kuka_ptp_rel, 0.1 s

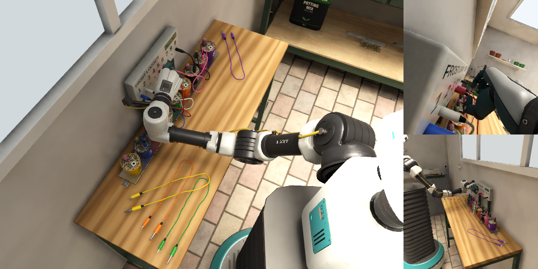R joints 26 20 66 -68 -90 101, 465 -569 211, 5 -77 -64, -29 -62 73, 11, tips 17 29 106, 18 66 108, 6 44 73, -10 41 62, -22 40 57. Torso joints 429. Base. Camera 293 168 1064, 4 -50 -86, -100 -6 -1

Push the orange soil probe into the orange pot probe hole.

PTP_REL {A1 -2.31, A2 -0.11, A3 4.13, A4 0.02, A5 -1.45, A6 -1.53}
GRIP(10.7)
SET_middle({middle_x 0.0, middle_y -0.1, middle_z 1.1})
